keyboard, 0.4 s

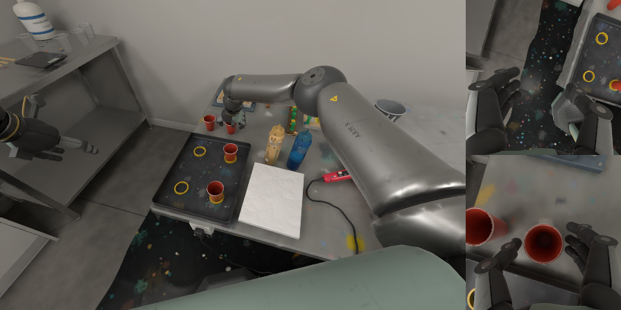R -7 588 677, -4 88 47, 100 0 9, 73, tips 0 -47 145, 23 45 147, 0 45 146, -23 45 147. L -438 382 327, 1 91 41, 100 -1 -2, 77, tips 0 48 145, 23 -46 147, 0 -46 147, -23 -46 147. Base. Camera 647, 0 78 63, 100 0 0

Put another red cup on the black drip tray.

R> f6 w1 x11 thumb 0 4 0 index 0 -3 0 middle 0 -2 0 ring 0 -2 0
